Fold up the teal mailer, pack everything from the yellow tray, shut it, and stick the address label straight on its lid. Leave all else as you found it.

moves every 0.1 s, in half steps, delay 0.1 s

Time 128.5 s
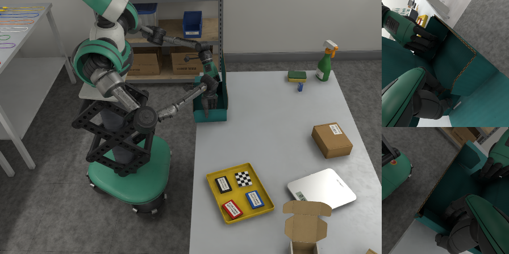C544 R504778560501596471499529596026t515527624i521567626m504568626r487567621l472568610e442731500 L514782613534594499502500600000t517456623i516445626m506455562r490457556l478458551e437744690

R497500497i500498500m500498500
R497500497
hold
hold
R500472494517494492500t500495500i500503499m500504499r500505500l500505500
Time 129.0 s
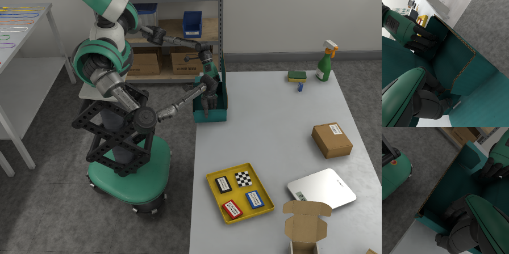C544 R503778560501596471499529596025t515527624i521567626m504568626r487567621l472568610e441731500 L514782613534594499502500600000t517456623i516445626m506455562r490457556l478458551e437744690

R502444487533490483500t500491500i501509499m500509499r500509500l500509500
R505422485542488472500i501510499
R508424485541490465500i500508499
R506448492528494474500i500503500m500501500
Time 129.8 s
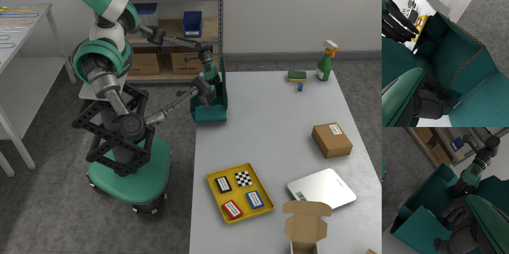C544 R505762558524597501494500600043t515518624i521576625m504576625r487576621l472577610e430730489 L514783613534594499502500600000t517456623i516445626m506455562r490457556l478458551e437744690

Ri500499500
Rt500499500i500501500
Rt500493501i500508501m500504501r500494498l501499500
Rt500482502i501516502m501515502r501478488l503485496
Rt500474499i502525499m502524501r502467468l506466481
Rt500477497i502522497m502525499r503471454l506465463
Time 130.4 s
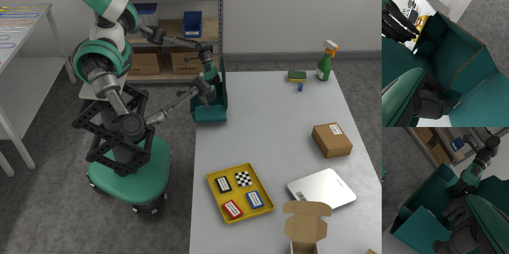C544 R505762558524597501494500600056t515511626i522584627m504581626r488568618l473573609e430730489 L514782613534594499502500600000t517456623i516445626m506455562r490457556l478458551e437744690

Rt500486497m501517498r502487461l505478458
Ri501506499r501497477l501495471 Lt500465479
Rl500499488
Rr500501497
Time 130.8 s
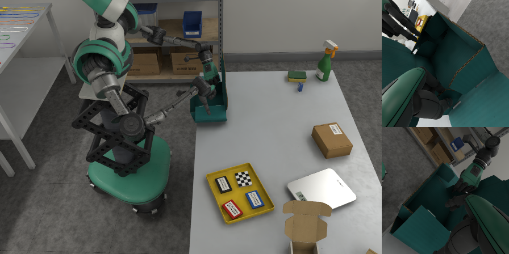C544 R505762558524597501494500600096t515488623i524606624m506606625r490540570l479538565e430730489 L514783613534594499502500600000t517456623i516445626m506455562r490457556l478458551e437744690

Rr500500498l500500498
R500502500t500505501i500493501m500495500l500501497
R500512500500500497500i500492501m500494500r500500499
R497522500t500504501i500493501m500494500
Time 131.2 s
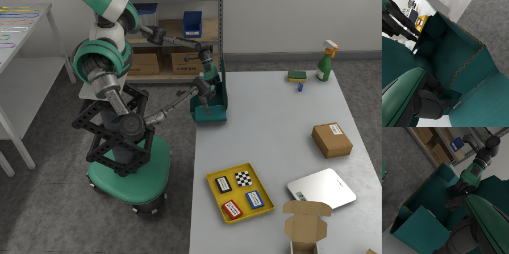C544 R505763558524597501494500600096t515490624i524602625m506604625r490540566l479539561e430730489 L514783613534594499502500600000t516456623i516445626m506455562r490457556l478458551e437744690

R496526498502502496500t500507500i500495500m500494500
R496524498500502494500i500495500m500494500e486500491
R497524500i500495500m500494500
R497524500499500496500t500506500i500495500m500494500
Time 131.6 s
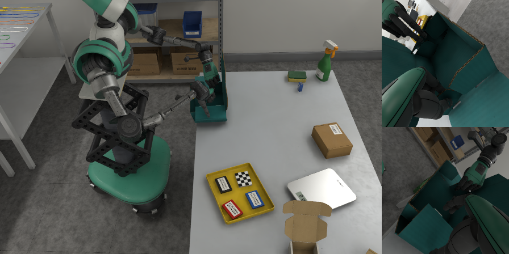C544 R505768558527596501495500600082t515498624i524594625m506596625r490540566l479539560e427731488 L514783613534594499502500600000t516456623i516445626m506455562r490457556l478458551e437744690

R496526498502500496500t500507500i500495500m500494500
R497524497502502496500t500507500i500495500m500495500
R499520499500502497500t500506500i500495500m500495500
R497522503t501508501i500495500m500495501
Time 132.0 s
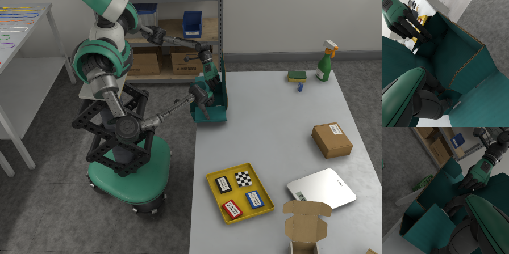C544 R504772557530595501496500600073t514500624i524588625m506589625r490540566l479539560e425731487 L514782613534594499502500600000t516456623i516445626m506455562r490457556l478458551e437744690

R498522504i500495500m500495501
R500522506t502508501i500495500m500495500
R500518506t502503501i500495500m500495500
R498518507t502503501i500495500m500495500
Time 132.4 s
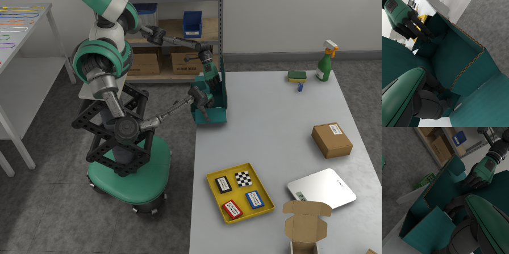C544 R504775557531595499496502600070t513498624i524582625m506583625r490540566l479539560e424732487 L514783613534594500502500600000t517456623i516445626m506455562r490457556l478458551e437744690

R500516506t502503501i500495500m500495500
R500514506t502504501i500495500m500495500
R500512506t502504501i500495500m500495500
R500512506i500495500m500495500
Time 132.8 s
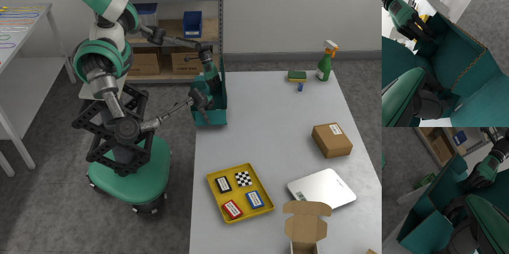C544 R504777557531595500496502600069t514492623i524576625m506577625r490540566l479539560e424733487 L514783613534594500502500600000t517456623i516445626m506455562r490457556l478458551e437744690

R500512506t501505501i500495500m500495500
R500510506t501505501i500495500m501495500
R498508507i500495500m501495500
R498508507i500495500m500495500
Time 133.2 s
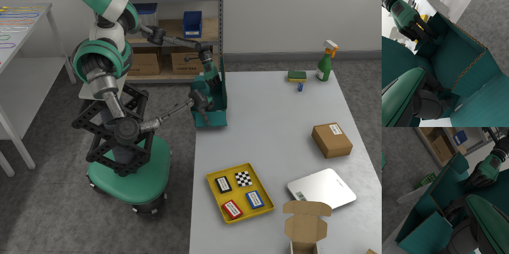C544 R504779557531595500496502600065t514490623i524570625m506571626r490540566l479539560e424733487 L514783613534594500502500600000t517456623i516445626m506455562r490457556l478458551e437744690

R498510507i500495500m500494500
R498508504503500500500i500495500m500494500
R498508504i500495500m500494500 L499500499
R500506503i500495500m500494500
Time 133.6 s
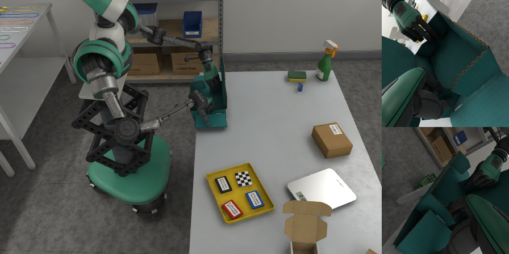C544 R504780557531595500496501600057t514491623i524564625m507564626r490540566l479539560e424734488 L514783613534594500502500600000t517456623i516445626m506455562r490457556l478458551e437744690

Ri500495500m500494500 L500500497
Rt501504501i500494500m500494500 Lt499465478
Ri500494500m500494500
Ri500494499m500494499
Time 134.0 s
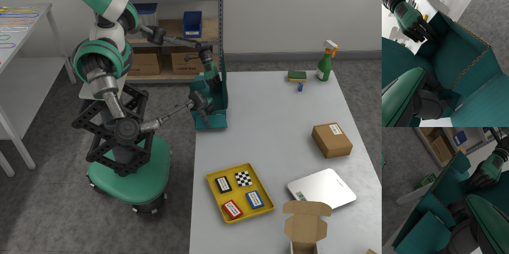C544 R504781558531595501496501600050t514491623i524558626m506557626r490540566l479539560e424734488 L514782613534594500502500600000t517456623i516445626m506455562r490457556l478458551e437744690

Rt501507502i500498499m500498499
Rt501523503i498492497m499493496r500500498l500500498
Rt502539500i496486493m499488492r500500497
Rt503547496i496483491m498485490l501500497
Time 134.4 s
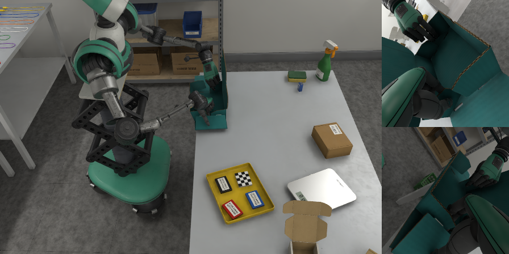C544 R504781558531595501496500600036t514500625i523552624m506550623r490540565l479539559e424734488 L514782613534594500502500600000t517456623i516445626m506455562r490457556l478458551e437744690

Rt503537495i497487493m499490494r500500497
Rt505539486i496480492m498487496r500500497l501501497
Rt505538486
Rt506534487r500500497l500500498
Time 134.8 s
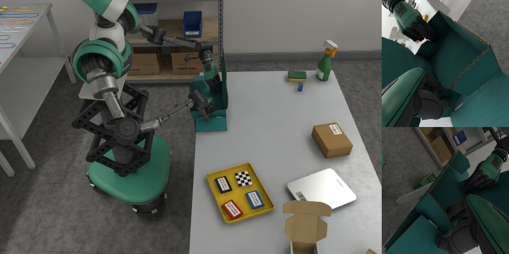C544 R504780558531595500496501600000t513529623i524547624m505537618r490540561l479540556e424734488 L514782613534594500502500600000t517456623i516445626m506455562r490457556l478458551e437744690

Rl500500498
Rr500501497l500500498
Rt503526489l500501498
Rt502521492i495486492m499495496
R499502496t501508498i498494498m500498499r500500501l501500500
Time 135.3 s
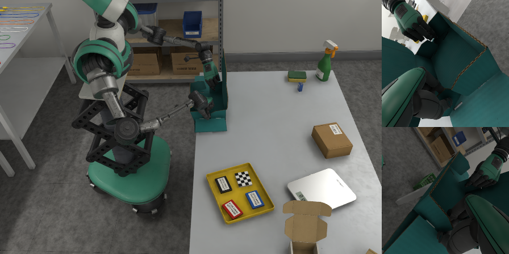C544 R504780558531595501496500600000t515532622i523546624m505536619r491541558l479540553e424734488 L514782613534594499502500600000t517456623i516445626m506455562r490457556l478458551e437744690

R500498494t500499500i500501500m500501500r500499501l500499501
R500496492t500499500
R502494493t500498500i500501500m500502500
R500492494t500498500i500501500m500503501
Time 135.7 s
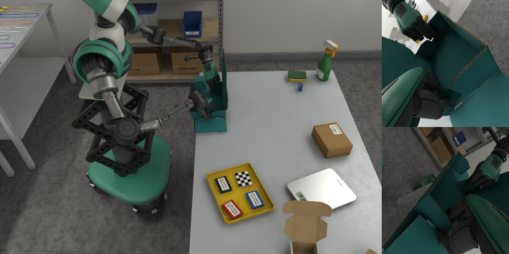C544 R504780557531595501496500600000t515530622i523548625m505537619r491540559l478540553e423734487 L514782613534594499502500600000t517456623i516445626m506455562r490457556l478458551e437744690

R502486496501502501500t500495500i500505499m501506501r500500501l500500501
R500476497504504504500t500488502i500521501m501522505r500500502l500500502
R499464496507508507500t500481502i501523501m501528505r499501505
R493454493515516510500t500475501i500520501m501529505
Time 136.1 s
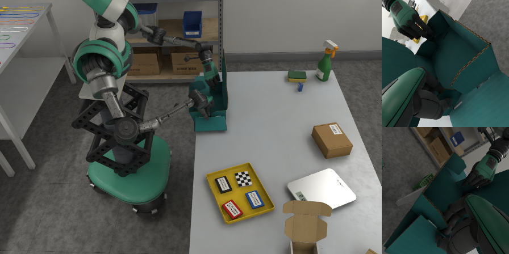C544 R504776556529596502498498600018t515522623i524560625m506550622r491540560l478540555e423733487 L514782613534594499502500600000t517456623i516445626m506455562r490457556l478458551e437744690

R486448485522524512500t500476499i500519500m500524502r500500504l500500502 Lt498465478i508539475
R478444477534532512500t500483500i500519500m500525501r500500502
R471440469542538513500t500487500i500520500m500523500r500500502
R464438465548544513500t501491499i500519500m500522500l501500502
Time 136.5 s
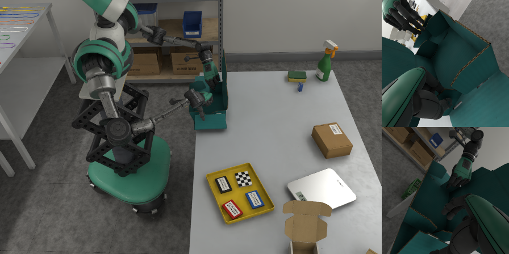C544 R500765553523596515517481597075t515495624i524586626m506584626r490540565l478539557e418729482 L514782613534594499502500600000t516456623i516445626m506455562r490457556l478458551e437744690

R464442465549546512500t500494499i500517498m500519500
R475462477532532508500
R490484490514514503500l500500501
hold
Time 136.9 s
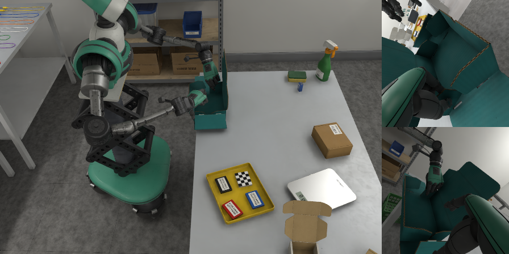C544 R494755548523591535542458581096t515487623i524602625m506606626r490541566l479539558e402718473 L514782613534594499502500600000t516456623i516445626m506455562r490457556l478458551e437744690

hold
R509506497502524514500 L500508500
R516508496505548528500 L500514500
R517510495507560534500 L500520500
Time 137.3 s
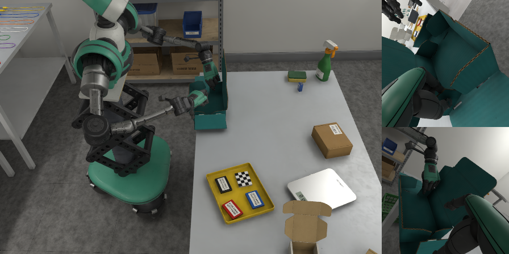C544 R495756548521592534553460575096t515487623i524602626m506606626r490541566l479539559e401716472 L514782613534594499502500600000t516456623i516445626m506455562r490457556l478458551e437744690

R516510493506560533500 L500522500
R512514489507562534500 L500524500
R510514488507562534500 Lt505467480i509539475
R508516485507564534500 L501522501
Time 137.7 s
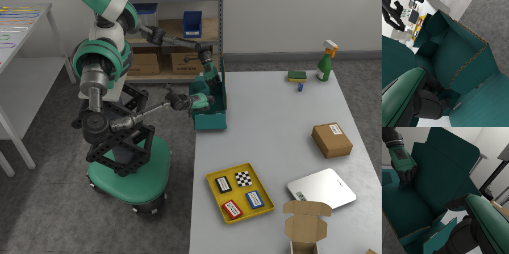C544 R497758546512594532587474543096t515487623i524602626m506606626r490541566l479539559e402712471 L514783613535594499502501600000t516456623i516445626m506455562r490457556l478458551e437744690

R506518483507564534500
R501520483506564536500
R495520483506564536500
R489518483506564536500
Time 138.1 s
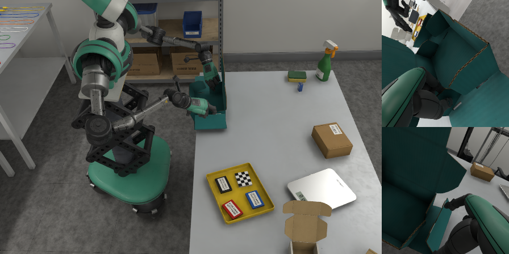C544 R497762543503594533600496500096t515487623i524602626m506606626r490541566l479539559e404717473 L514783613535594499502501600000t517456623i516445626m506455562r490457556l478458551e437744689

R485520484506564536500
R479522484506562536500
R476522486506562536500e519524515
R475524491506558533500e521524516
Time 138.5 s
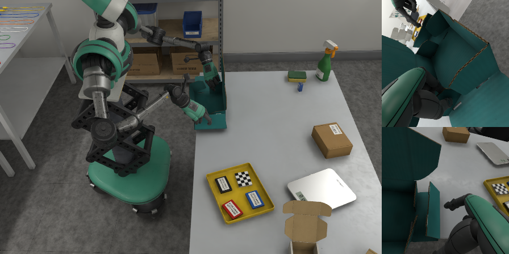C544 R492766539497592538588521457096t515487623i524602626m506606626r490541566l479539559e406724476 L514783613535594499502501600000t517456623i516445626m506455562r490457556l478458551e437744689

R477526496505552528500
R483536505502542523500
R495542513498532516500
R502550520497524511500
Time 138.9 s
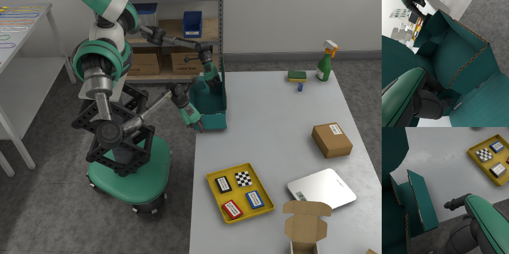C544 R488772539495590543563536432096t515487623i524602626m506606626r490541566l479539559e410730479 L514783613535594499502501600000t517456623i516445626m506455562r490457556l478458551e437744689

R505550520497520506500
R504534516497512503500
hold
hold
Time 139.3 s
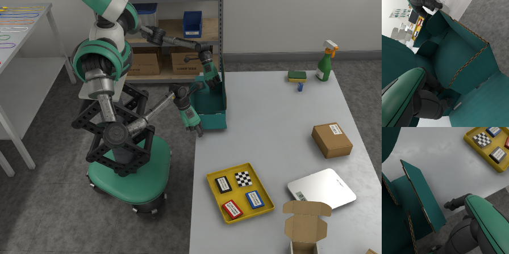C544 R488780543496591542553537424096t515487623i524602626m506606626r490541566l479539559e413737485 L514783613535594499502501600000t517456623i516445626m506455562r490457556l478458551e437744690

R503502500
R504502502
R504502513501496499500
R505500526500492494500
R512496533498488486500
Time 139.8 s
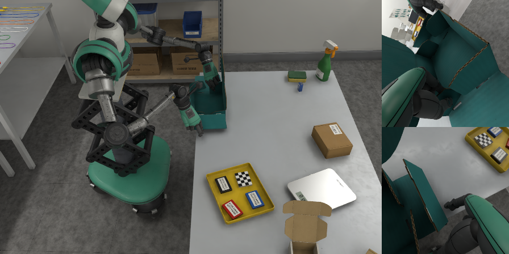C544 R489780544496591542555537425096t515487623i524602626m506606626r490541566l479539559e413737486 L514783613535594499502501600000t517456623i516445626m506455562r490457556l478458551e437744689

R519490532494486479500
R529486531490482474500i501504499
R537486528488480473500i502504499
R530492521494484481500t502500500
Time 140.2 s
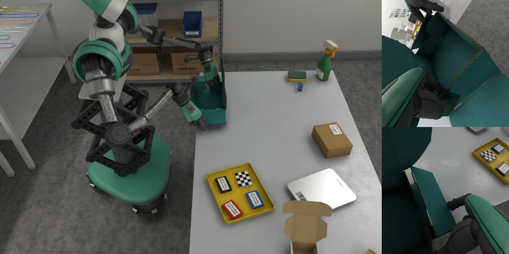C544 R493778549506593536567523430096t514487623i522604625m506606626r490541566l479539559e414739487 L514783613535594499502501600000t517456623i516445626m506455562r490457556l478458551e437744689

Ri502502499
hold
Rt503502501
Ri501500500
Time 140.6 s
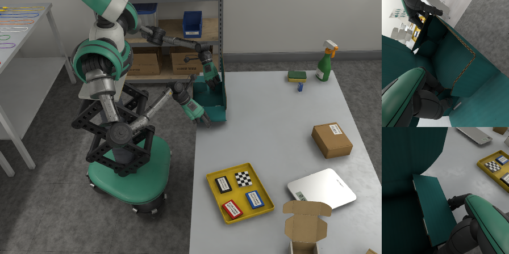C544 R495777551510593535572518433096t514486622i524607624m506606626r490541566l479539559e415739488 L514783613535594499502501600000t517456623i516445626m506455562r490457556l478458551e437744690

hold
hold
R511496506497486491500i500499501
R519492512496472481500
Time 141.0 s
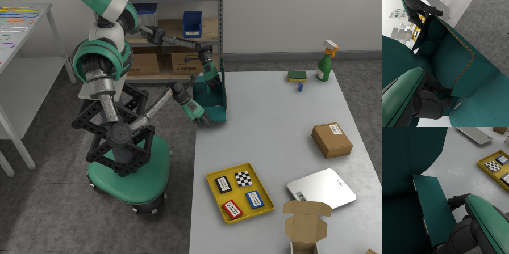C544 R495777551510593535572518433096t515488623i525607623m506606626r490541566l479539559e415739488 L514783613535594499502501600000t517456623i516445626m506455562r490457556l478458551e437744690

R521492516498462477500i500498501
R516494518499460482500
R515494519502460484500e491472478
R514496517502462487500
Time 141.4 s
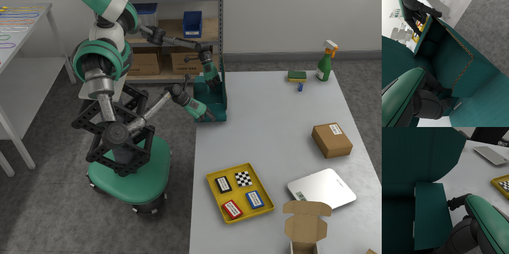C544 R499775554514592537589505455096t516488623i524605624m506606626r490541566l479539559e413736485 L514783613535594499502501600000t517456623i516445626m506455562r490457556l478458551e437744689

R510498510503476492500
R505500506
R503500506501498499500t500501500
Rt499501500i503500500
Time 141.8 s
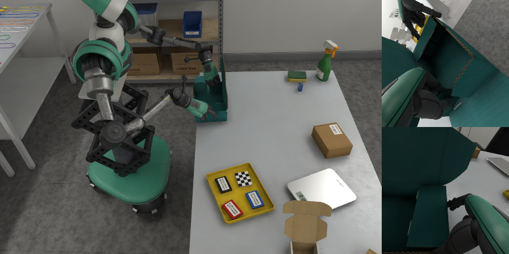C544 R500774556513591540594501467096t517488623i522606624m506606626r490541566l479539559e412732482 L514783613535594499502501600000t517456623i516445626m506455562r490457556l478458551e437744689

Ri504500500
hold
Ri505500500
Rt499500500
Ri505500500
hold
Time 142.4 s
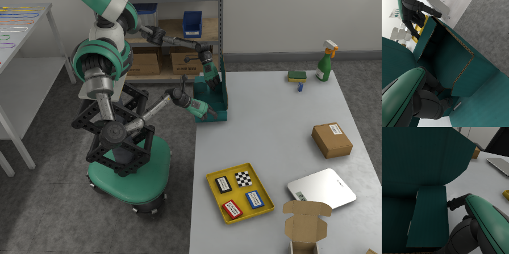C544 R500774556514591540594500467096t516488623i522605624m506606626r490541566l479539559e412732482 L514783613535594499502501600000t517456623i516445626m506455562r490457556l478458551e437744689

hold
Ri505501500
Rt500501500
hold
Ri505500500
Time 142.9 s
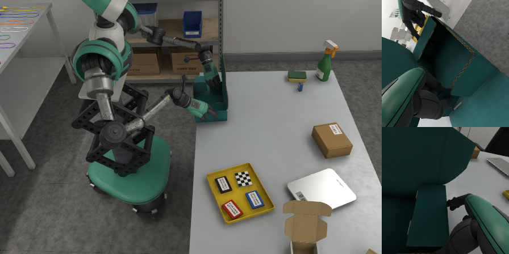C544 R500774556514591540594500467096t515488623i524607624m506606626r490541566l479539559e412732482 L514783613535594499502501600000t517456623i516445626m506455562r490457556l478458551e437744689

hold
Ri504499501
Ri504498501
Rt500501500
Rt501502500i504498501
Rt501504501
hold
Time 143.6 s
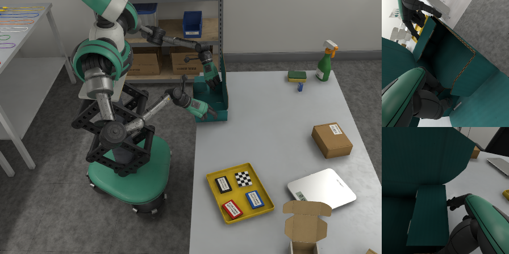C544 R500774556514591539594500467096t515489623i524607624m506606626r490541566l479539559e412732482 L514783613535594499502501600000t518456623i516445626m506455562r490457556l478458551e437744689

Ri503497501
hold
Rt500502500
hold
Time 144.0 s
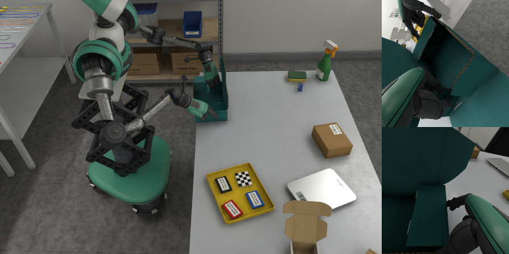C544 R500774556514591539594500467096t516491623i524606624m506606626r490541566l479539559e412732482 L514783613535594499502501600000t518456623i516445626m506455562r490457556l478458551e437744689

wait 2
Rt500502501
Ri503498501
hold
Rt500502500
Rt500501500
hold
Ri502497501
Rt500501500
Ri502497501
Rt501501500
